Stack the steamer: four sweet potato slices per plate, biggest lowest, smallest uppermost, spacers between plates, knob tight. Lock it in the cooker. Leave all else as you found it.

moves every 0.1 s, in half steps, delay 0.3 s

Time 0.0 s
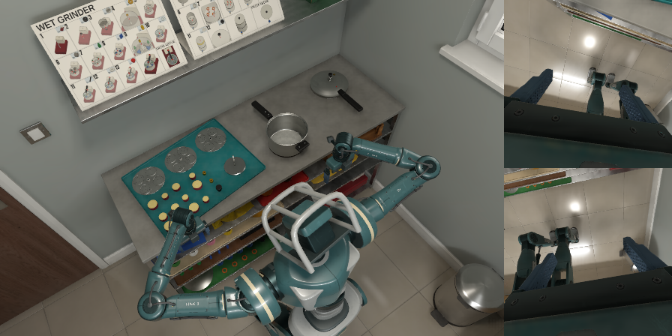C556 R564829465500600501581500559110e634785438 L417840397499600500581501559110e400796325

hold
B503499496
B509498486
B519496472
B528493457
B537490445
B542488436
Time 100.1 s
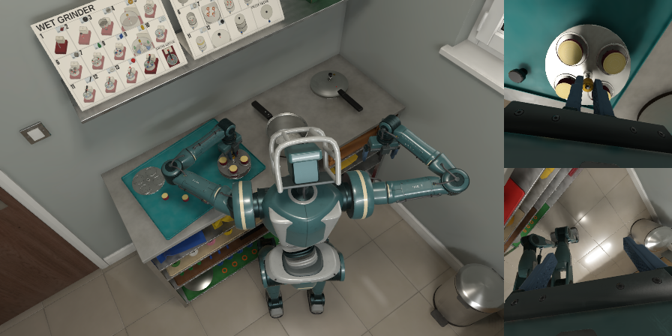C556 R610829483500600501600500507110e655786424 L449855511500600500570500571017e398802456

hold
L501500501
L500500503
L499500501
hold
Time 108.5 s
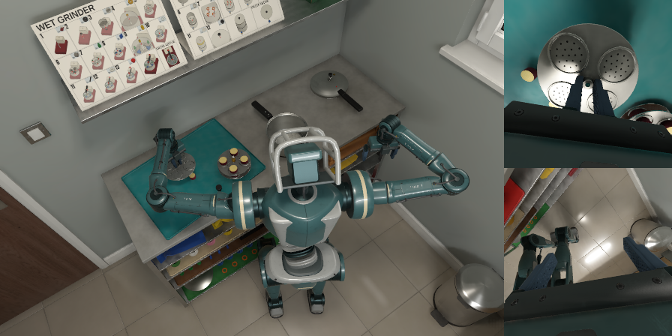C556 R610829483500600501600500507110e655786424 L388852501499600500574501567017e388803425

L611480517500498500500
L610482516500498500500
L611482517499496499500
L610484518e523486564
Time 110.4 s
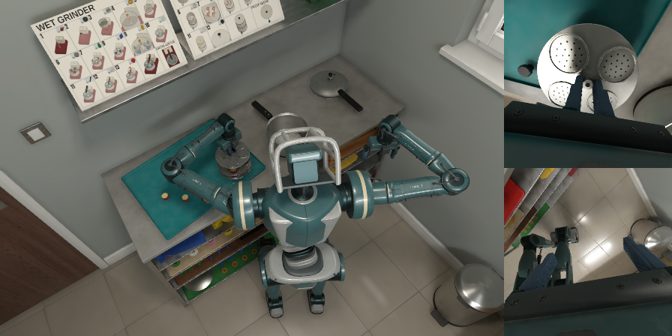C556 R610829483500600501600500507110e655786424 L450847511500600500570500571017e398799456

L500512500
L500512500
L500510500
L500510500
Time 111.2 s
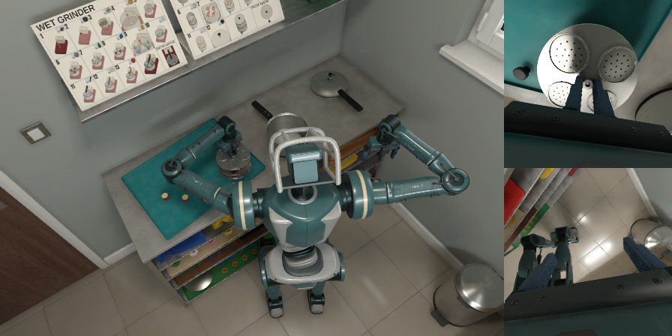C556 R610829483500600501600500507110e655786424 L450851511500600500570500571017e398801456

L500510500
L500512500
L500500500
hold
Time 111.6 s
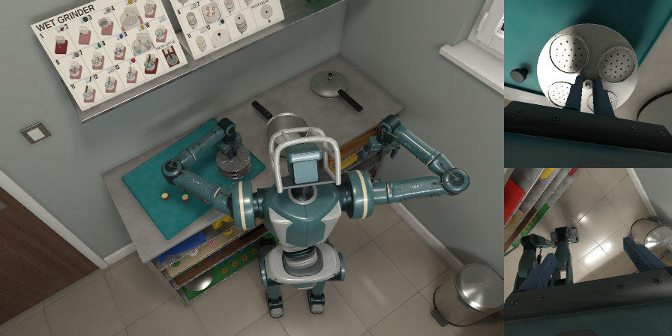C556 R610829483500600501600500507110e655786424 L449854511500600500570500571017e398802456

hold
hold
hold
hold
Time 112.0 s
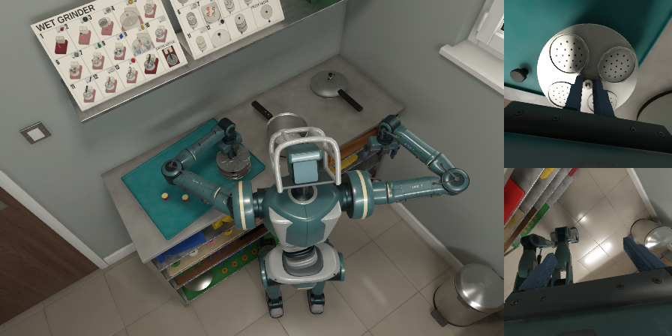C556 R610829483500600501600500507110e655786424 L449854511500600500570500571017e398802456

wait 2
L500502503497498500500
hold
L499504501500500500500
L497500500
hold
L499498499
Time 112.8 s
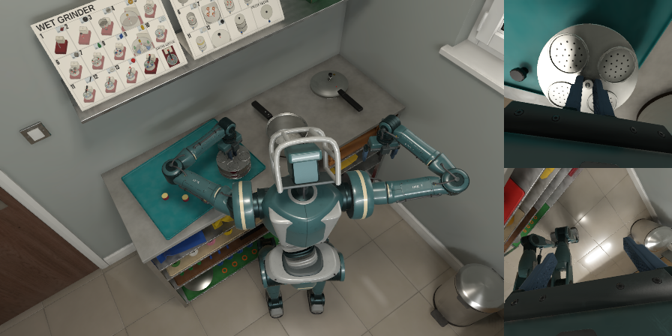C556 R610829483500600501600500507110e655786424 L450854511500600499570501572017e399802456

hold
L501500499
L503500500
L501500501
L500498503
hold
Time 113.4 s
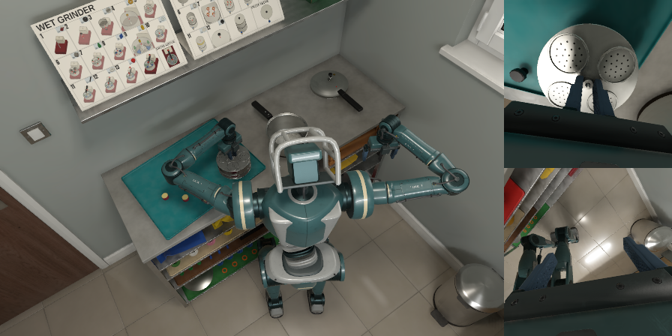C556 R610829483500600501600500507110e655786424 L449854511500600500570500572017e398802456

L499500501
hold
L500502500
L500506500
L499508499
hold
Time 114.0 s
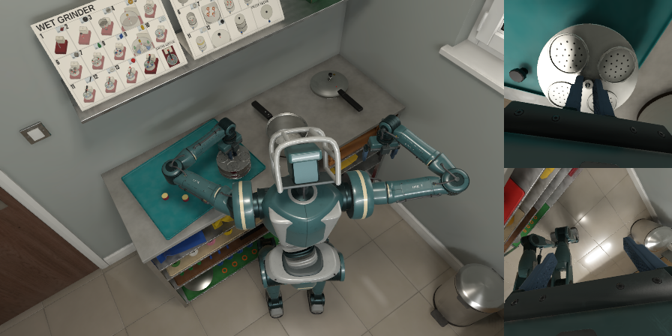C556 R610829483500600501600500507110e655786424 L450854511500600499570500571017e398802456

hold
L500500500500500500510
L500500500500500500507
hold
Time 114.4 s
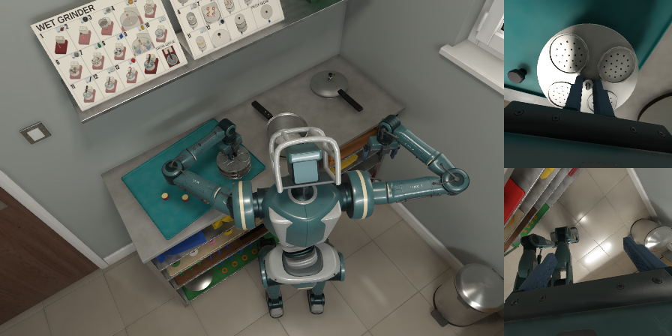C556 R610829483500600501600500507110e655786424 L449855511500600500570500572017e398803456

L500486500
L497468500500500500522
L476448494
L445438486
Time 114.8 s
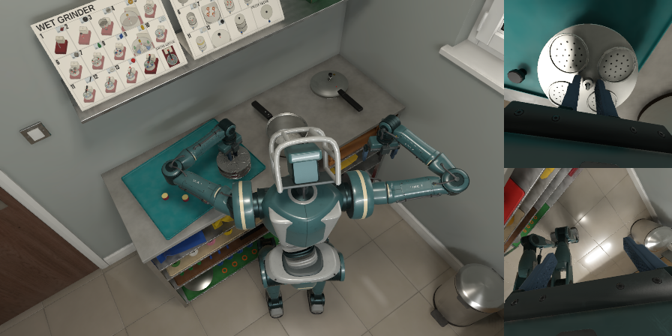C556 R610829483500600501600500507110e655786424 L449855511500600500570500572024e398803456

L418452477
L399480471
L392508470
L394526469499498501500
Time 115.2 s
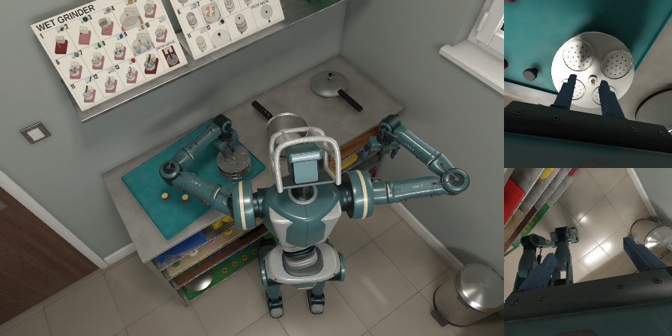C556 R610829483500600501600500507110e655786424 L444846509500600500570500572042e396800452

L396540469
L402548471
L408560474
L418570477
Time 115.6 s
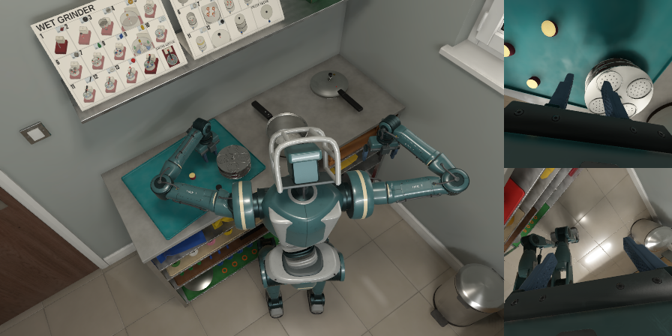C556 R610829483500600501600500507110e655786424 L425845504500600500570500572046e390801436

L440568483
L468554490
L490532496
L497514500
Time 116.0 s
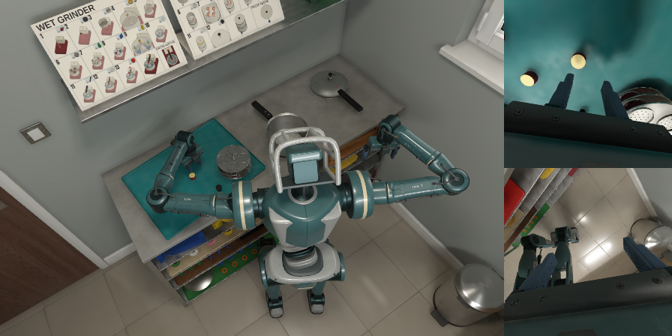C556 R610829483500600501600500507110e655786424 L403858497500600499569500572046e388804424

L500502500
hold
hold
hold
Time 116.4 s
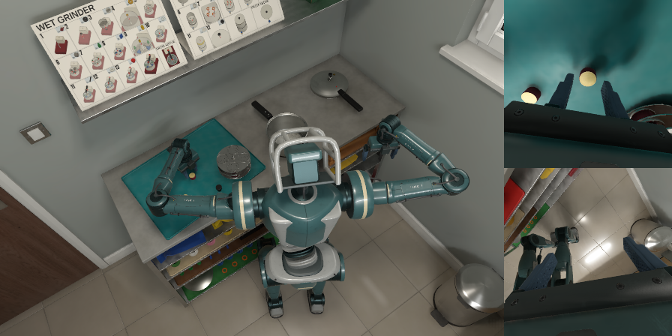C556 R610829483500600501600500507110e655786424 L398866496500600499569501572046e388804422

L500506500
L500512500
L500520500
L500526500
L501524499
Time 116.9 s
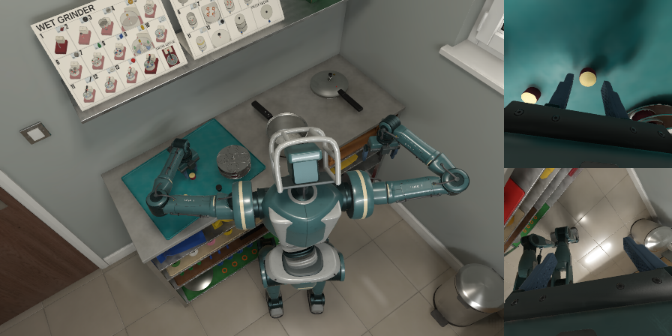C556 R610829483500600501600500507110e655786424 L399866496500600499569501572046e388804422

L500516500
L500508500
hold
hold
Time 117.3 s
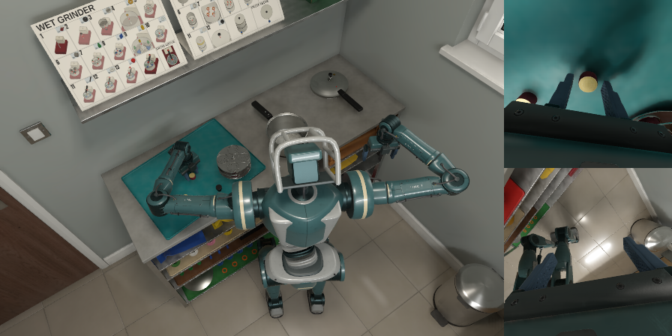C556 R610829483500600501600500507110e655786424 L399870496500600499569501572046e388805423

L500500500501500501481
hold
hold
hold
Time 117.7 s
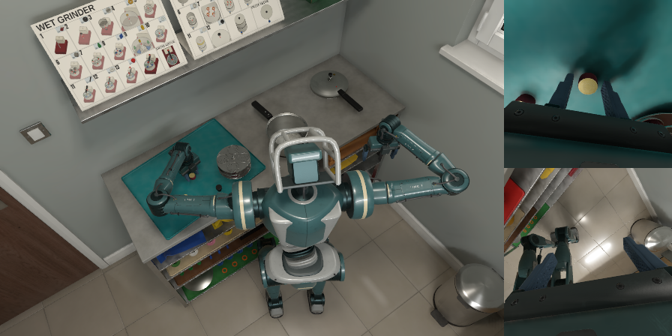C556 R610829483500600501600500507110e655786424 L399872496500600499569501572046e388805423

L500496500
L501480501
L509460505501500499497
L532440518
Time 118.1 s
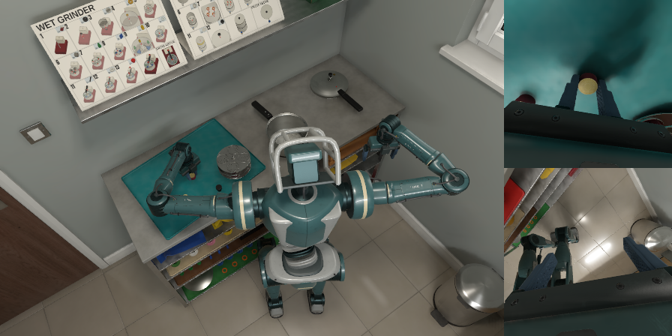C556 R610829483500600501600500507110e655786424 L399872496499600500569501572029e388805423

L558432531e504490541
Re499494499 L580436543e509486562
L589448548
L592458550
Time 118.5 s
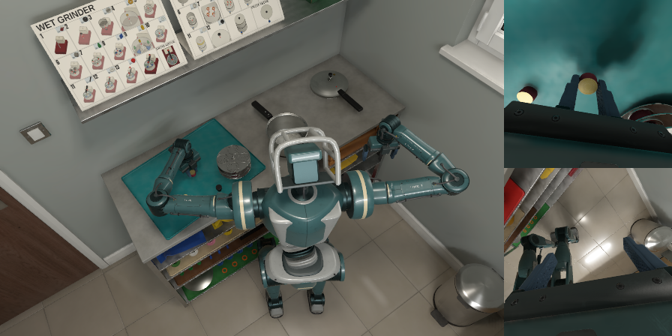C556 R610829483500600501600500507110e655786424 L401864497500600501569500572029e388804423

L596466552499500499500
L598474553
L600480553
L600492553e547488585
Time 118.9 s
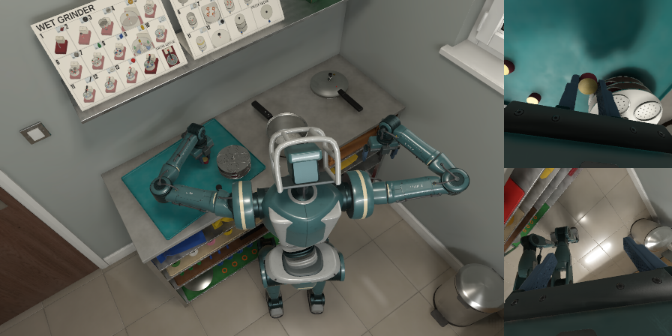C556 R610829483500600501600500507110e655785424 L419852507500600500569500572029e390802438

L595506550
L564520533
L532530515
L509522505
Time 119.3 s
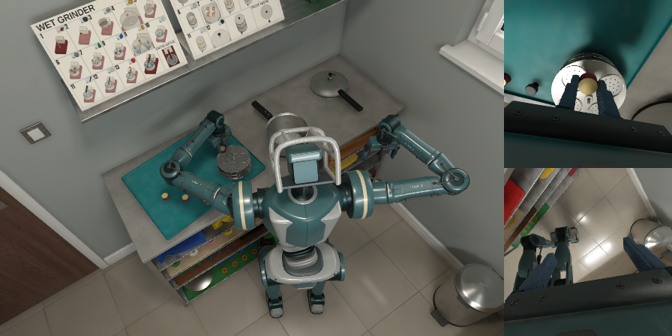C556 R610829483500600501600500507110e655785424 L440848518500600500569500572029e399800456

L501510501
hold
hold
L500506500
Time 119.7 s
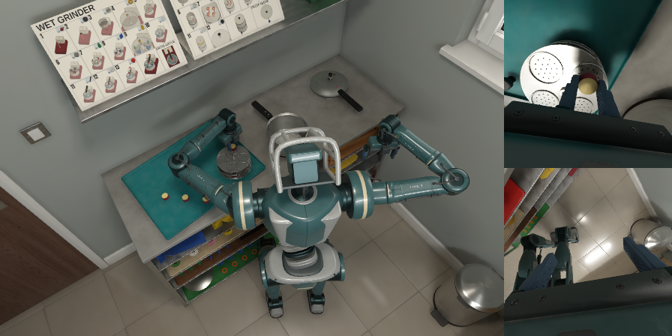C556 R610829483500600501600500507110e655786424 L449853523500600500569500572029e404802464

L501514499500500500510
hold
L500504500
hold
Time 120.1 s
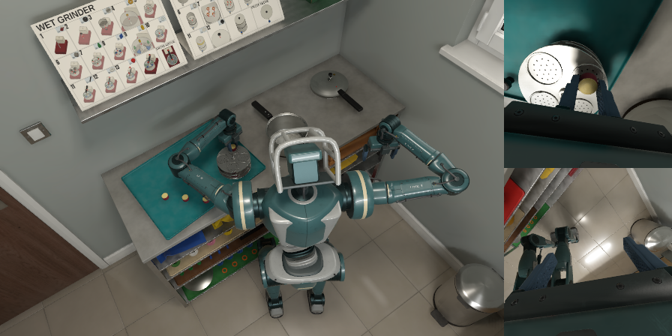C556 R610829483500600501600500507110e655786424 L450854523500600500569500572029e404802464

L500498500
L499484499
L495466493500500500507
L481460464
L464466432
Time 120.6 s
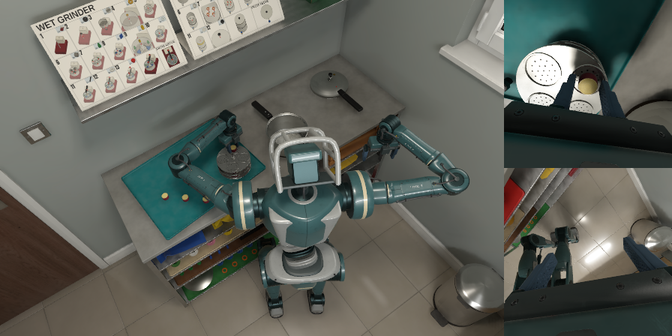C556 R610829483500600501600500507110e655786424 L450855523500600500569500572039e404802464

L453486412
L450502406
L451516408
L450522406
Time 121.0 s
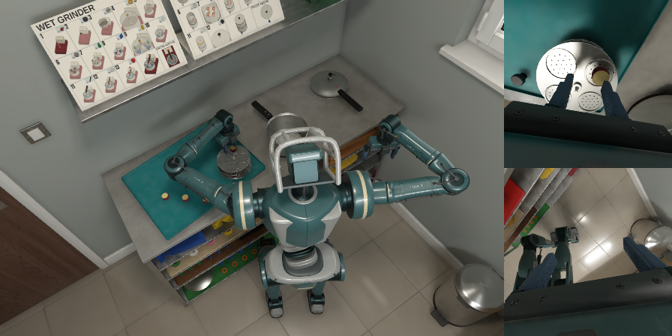C556 R610829483500600501600500507110e655786424 L446848516500600500569500572046e399800457

L451528405
L450530406
L453534412
L453536412
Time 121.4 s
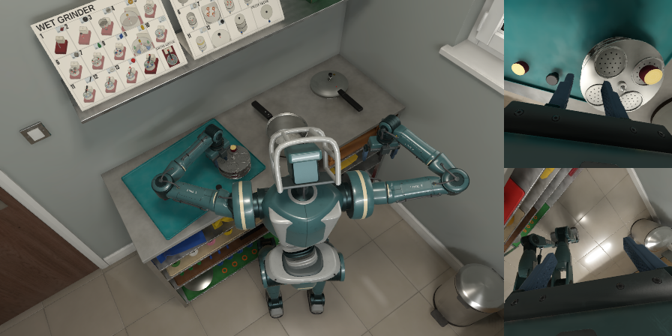C556 R610829483500600501600500507110e655786424 L435850496500600500569500572046e390802437

L453540412
Re501500499 L458540419e514500392
L469536439
L481528461
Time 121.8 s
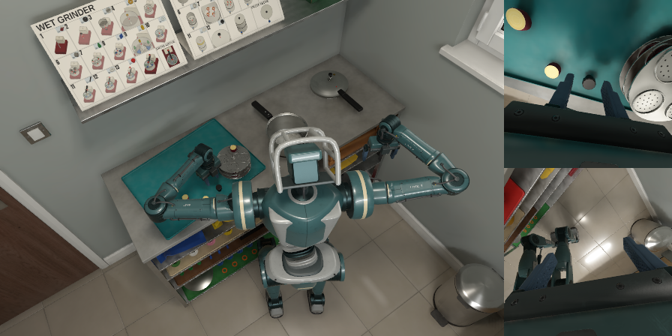C556 R610829483500600501600500507110e655786424 L425857477500600500569500572046e387803412

L491518481
hold
hold
hold
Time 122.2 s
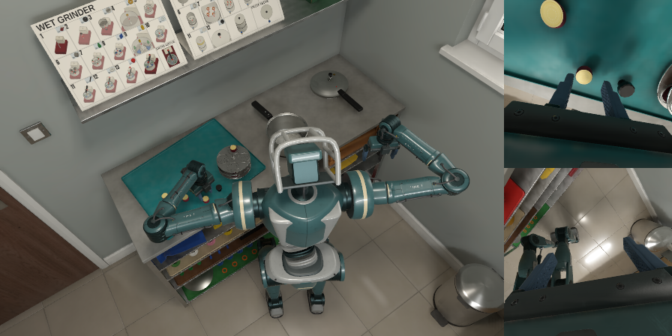C556 R610829483500600501600500507110e655786424 L418865463500600500569500572046e390802394

L499504501
L499512501
L500522500
L499528499
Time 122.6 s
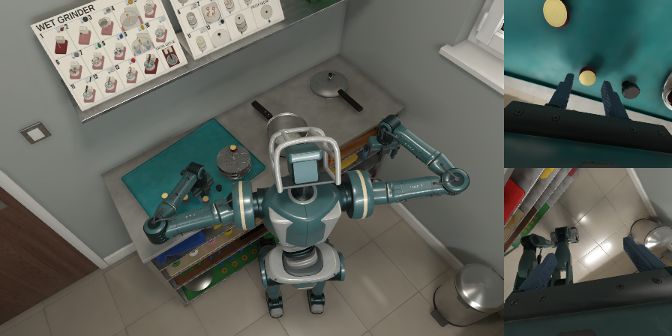C556 R610829483500600501600500507110e655786424 L418866463500600500569500572046e391802393

L499524499
L500516500
L500508500
hold
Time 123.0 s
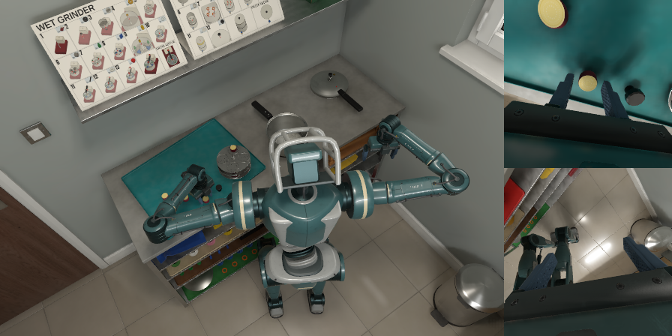C556 R610829483500600501600500507110e655786424 L418870463500600500569500572046e390802394

L500500500
L500500500500500500481
hold
hold
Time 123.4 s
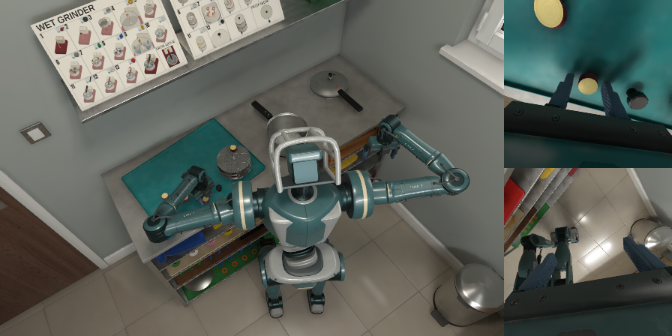C556 R610829483500600501600500507110e655786424 L418872463500600500569500572046e390802394

hold
L500498500
L501486501
L505468507
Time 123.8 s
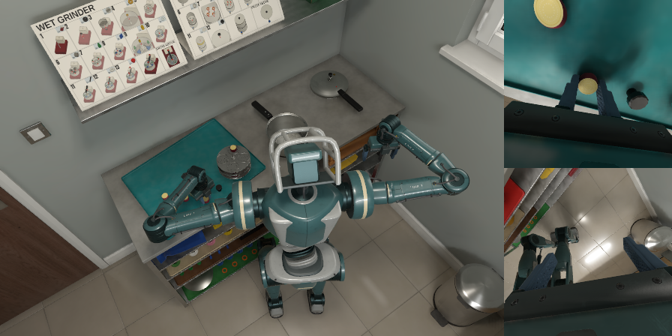C556 R610829483500600501600500507110e655786424 L418872463500600500569500572029e390802394

L520450523
L537442539
L549444553
L557448562
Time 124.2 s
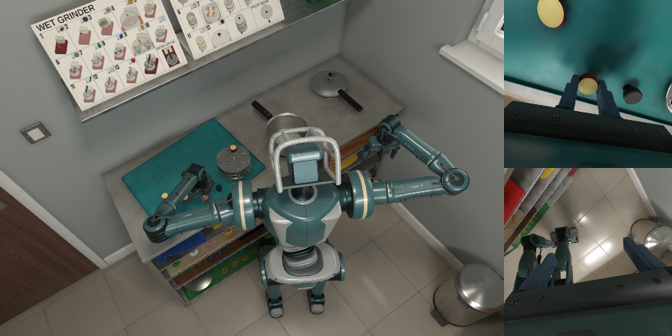C556 R610829483500600501600500507110e655786424 L418867464500600500569500572029e390802394

L561456566
L564462569
L564468569
L564474569e521490611
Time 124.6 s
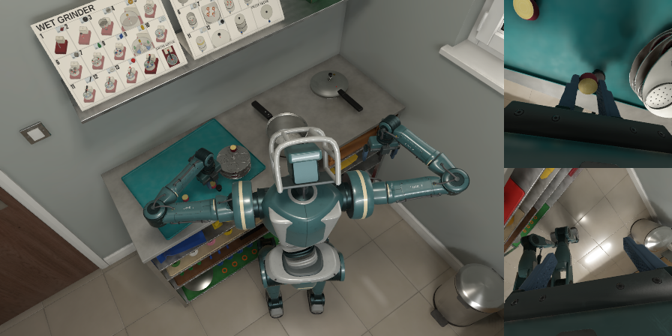C556 R610829483500600501600500507110e655786424 L429856475500600500569500572029e388803410

Re500500500 L566488570e528488603
L560502565
L539516543
L518524519
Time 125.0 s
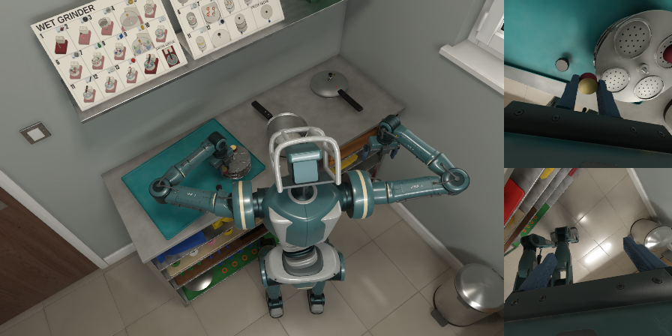C556 R610829483500600501600500507110e655785424 L443849490500600500569500572029e389802434

L504520504
hold
hold
hold
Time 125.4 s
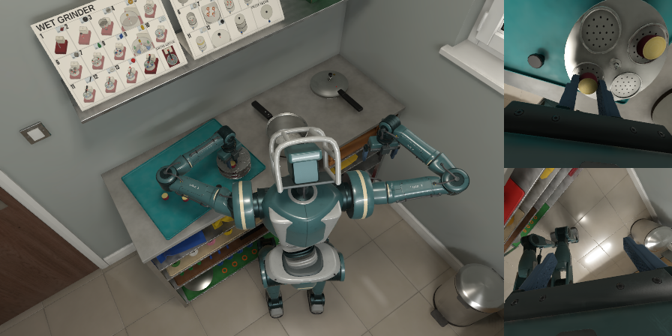C556 R610829483500600501600500507110e655786424 L450853498500600500569500572029e394801448

L500506500
L500510500500500500510
L500508500
hold
hold
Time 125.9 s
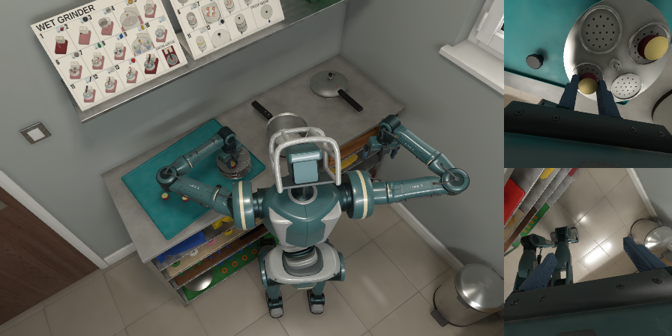C556 R610829483500600501600500507110e655786424 L450854498500600500569500572029e394802448

L500498500
L499486499
L491472495
L464472481
L433482464
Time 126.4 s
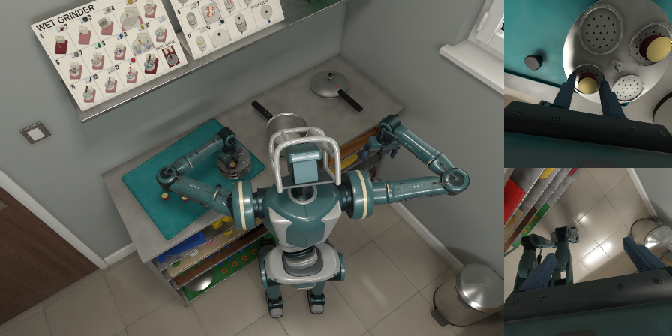C556 R610829483500600501600500507110e655786424 L450855498500600500569500572039e394802448

L415498453
L411510449500500500507
L412516451
L414520452
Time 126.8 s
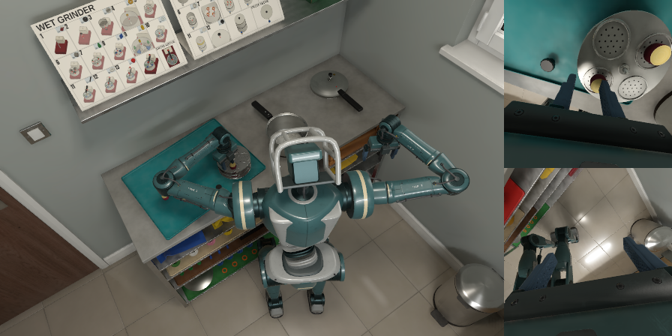C556 R610829483500600501600500507110e655786424 L445850495500600500569500572039e391801440

L414524452
L412526451
L414528452
Re500500500 L415530453e512504424
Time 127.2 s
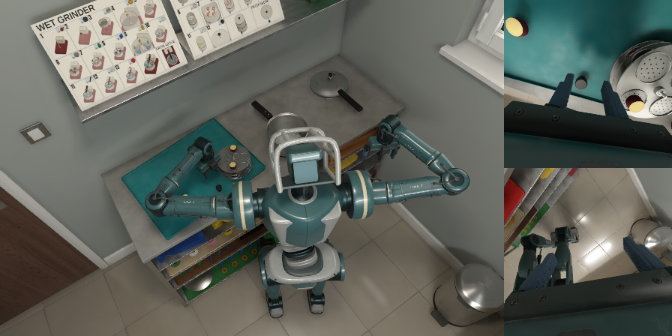C556 R610829483500600501600500507110e655786424 L424853483500600500569500572046e387803418

L417532455
L423534457
L443532468
L468524482
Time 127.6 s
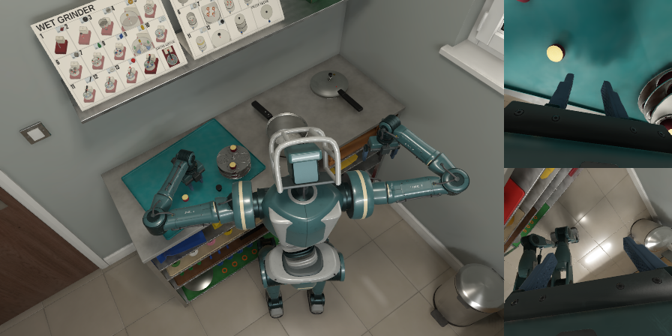C556 R610829483500600501600500507110e655786424 L406859473500600500569500572046e389803400

L485512492
hold
hold
hold
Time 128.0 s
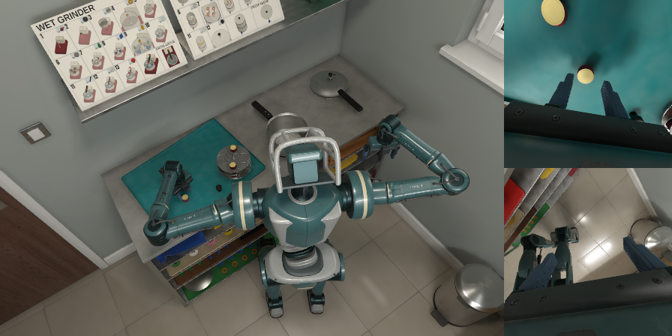C556 R610829483500600501600500507110e655786424 L394865466501600500569500572046e391802391

hold
L500506500
L500514500
L500522500
L500528500
